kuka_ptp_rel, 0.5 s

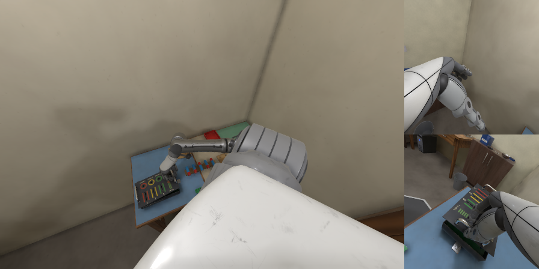R joints 2 45 -25 114 70 -69 -36, 416 -260 93, -18 3 -98, 34 94 -3, 0, tips 16 37 135, 23 48 126, 6 47 123, -12 48 122. L joints -21 79 95 122 -75 98 -105, 281 417 756, 50 -55 -67, -80 -60 -11, 104, tips 9 10 133, 25 -112 135, 7 -113 135, -11 -113 131. Torso joints 907. Base. Head -58 47. Camera 95 -66 823, 36 -57 -74, -84 -54 0

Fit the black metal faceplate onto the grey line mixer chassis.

R: PTP_REL {A1 -3.96, A2 -1.26, A3 0.93, A4 1.77, A5 -5.97, A6 4.85, A7 1.81}
L: PTP_REL {A1 0.01, A2 0.00, A3 0.05, A4 0.02, A5 0.02, A6 0.03, A7 0.03}
